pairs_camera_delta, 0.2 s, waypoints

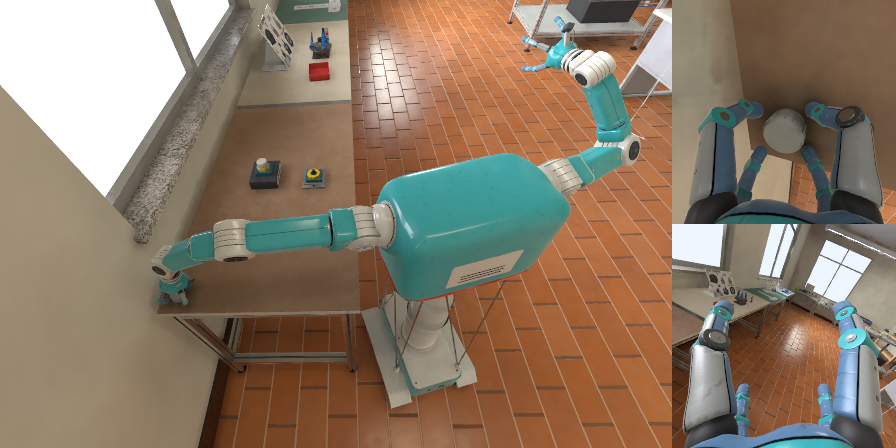R 653 -569 990, -24 -70 67, 92 5 38, 126, tips 0 -73 123, 72 0 123, 0 72 123, -72 0 123. L -540 238 1056, -24 61 75, 67 -46 59, 63, tips 0 39 123, 38 0 123, 0 -38 123, -38 0 123. Base. Camera 957, -6 -62 -78

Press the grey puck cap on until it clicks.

R: position x=+0 y=+0 z=+0 index index_x=+0 index_y=+0 index_z=+0 middle middle_x=+0 middle_y=+0 middle_z=+0 | L: position x=+0 y=+0 z=+1 rotation rx=+0.2 ry=-0.1 rz=+0.0 grip=-8 thumb thumb_x=+0 thumb_y=-4 thumb_z=+0 index index_x=-4 index_y=+0 index_z=+0 middle middle_x=+0 middle_y=+4 middle_z=+0 ring ring_x=+5 ring_y=+0 ring_z=+0 | base forward=+0 left=+0 turn_left=+0.0
